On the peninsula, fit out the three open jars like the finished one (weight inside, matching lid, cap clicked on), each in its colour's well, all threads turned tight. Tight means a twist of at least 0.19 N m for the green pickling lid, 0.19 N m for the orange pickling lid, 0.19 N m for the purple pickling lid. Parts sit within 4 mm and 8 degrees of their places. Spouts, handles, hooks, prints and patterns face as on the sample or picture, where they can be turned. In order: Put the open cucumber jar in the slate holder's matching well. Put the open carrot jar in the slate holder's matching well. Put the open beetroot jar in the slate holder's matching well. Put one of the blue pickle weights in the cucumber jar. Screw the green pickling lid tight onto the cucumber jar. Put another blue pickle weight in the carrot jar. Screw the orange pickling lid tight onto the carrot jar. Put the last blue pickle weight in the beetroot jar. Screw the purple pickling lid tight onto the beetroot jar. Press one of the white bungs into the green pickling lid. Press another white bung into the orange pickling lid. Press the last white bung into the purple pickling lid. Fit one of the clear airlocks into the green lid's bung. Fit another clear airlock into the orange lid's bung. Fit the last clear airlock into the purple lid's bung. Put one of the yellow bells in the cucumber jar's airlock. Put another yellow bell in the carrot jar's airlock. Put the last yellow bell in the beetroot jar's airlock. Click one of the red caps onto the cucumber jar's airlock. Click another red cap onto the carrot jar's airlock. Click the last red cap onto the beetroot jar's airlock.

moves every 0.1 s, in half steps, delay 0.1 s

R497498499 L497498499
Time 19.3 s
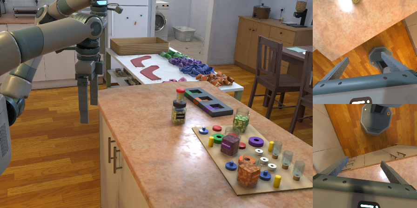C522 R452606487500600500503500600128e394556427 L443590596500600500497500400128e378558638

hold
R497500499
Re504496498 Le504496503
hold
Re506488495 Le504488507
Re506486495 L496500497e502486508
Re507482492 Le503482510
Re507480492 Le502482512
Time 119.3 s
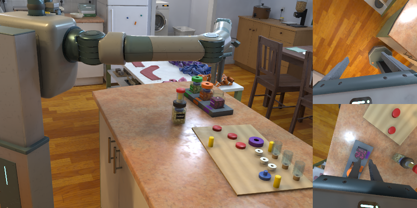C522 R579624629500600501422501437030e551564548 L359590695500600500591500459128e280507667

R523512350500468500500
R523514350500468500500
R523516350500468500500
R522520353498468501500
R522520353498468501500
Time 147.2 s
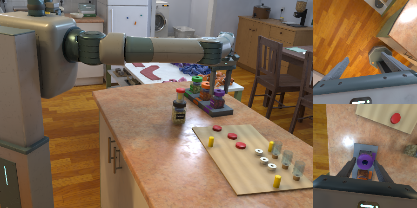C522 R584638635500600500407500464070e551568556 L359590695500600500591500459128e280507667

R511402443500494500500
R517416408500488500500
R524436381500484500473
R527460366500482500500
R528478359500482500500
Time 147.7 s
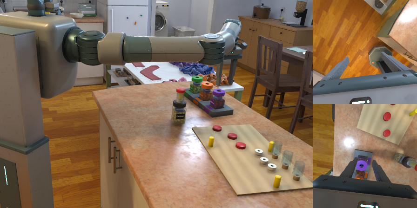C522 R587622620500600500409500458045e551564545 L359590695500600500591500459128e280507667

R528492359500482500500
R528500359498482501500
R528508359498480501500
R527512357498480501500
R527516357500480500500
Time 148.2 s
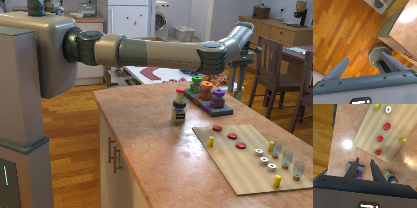C522 R594622592500600500416500446043e548566523 L359590695500600500591500459128e280507667

R528518359499482498500
R526522360499482498500e467518416
R527526362499482498500e466522423 Le501504502
R527530362500480500500
R527532362500480500500
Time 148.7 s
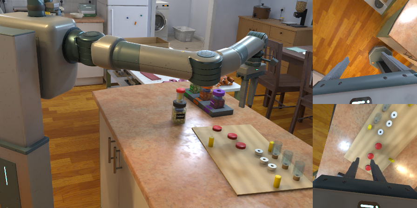C522 R599626563500600500424500435043e541570504 L359590695500600500591500459128e280507667

R527536362500482500500
R525538363499482498500e466518443
R526540364499482498500
R527544366499480498500
R525548367500480500500
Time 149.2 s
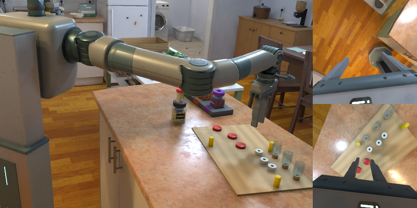C522 R605634536500600501433500426043e534573491 L359590695500600500591500459128e280507667

R525552367498482501500
R525558372500482500500e484510479
R524564379499482498500e487512484
R520568399499484498500e491514491
R512566424499488498500e496516497
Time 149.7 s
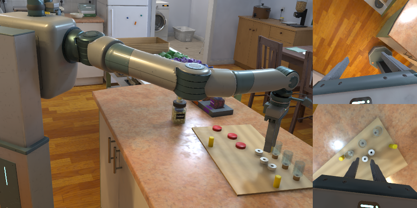C522 R610647510499600501444500417043e530575485 L359590695500600500591500459128e280507668

R506546456499492498500e501512502
R502524478e501506502
hold
hold
hold
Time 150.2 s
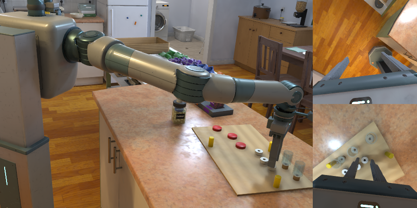C522 R612654502500600500448500415043e529577485 L359590695500600500591500459128e280507668

hold
R498510501
R498520501
R498526501
R497522499
R497514499
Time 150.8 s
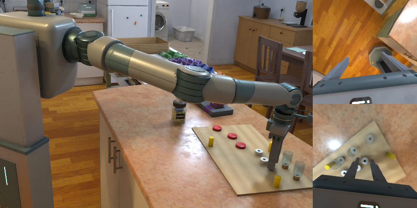C522 R612657503500600500448500415043e530577485 L359590695500600500591500459128e280507668

hold
hold
R497498499500500500460
R497498499500500500460
R497496499500500500462
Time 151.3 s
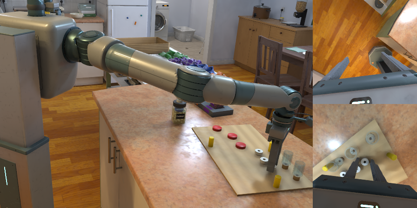C522 R612659503500600500448500415038e530578485 L359590695500600500591500459128e280507668

hold
R496492500
R496470502
R494444510
R486422539
R477416573e499492498
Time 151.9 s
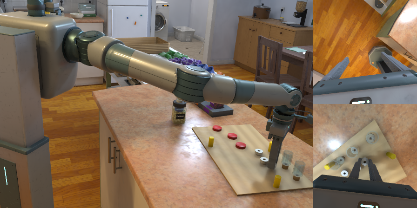C522 R612656503500600500448500415027e529577485 L359590695500600500591500459128e280507668

R468424603
R466434620
R463446628
R461454631
R459462632
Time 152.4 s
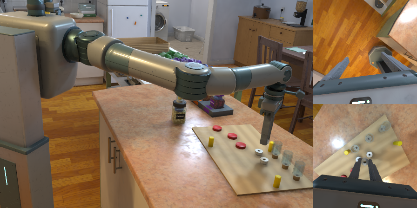C522 R607642522500600500448500415027e530575486 L359590695500600500591500459128e280507668

R457466633e529494543
R460468634e530496548
R461470636
R461472636
R459476637
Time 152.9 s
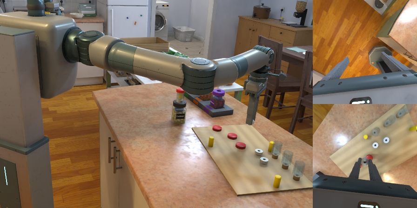C522 R600635550500600500447500415027e536573494 L359590695500600500591500459128e280507668

R458476635
R458478635
R458478635
R459480637
R459482637
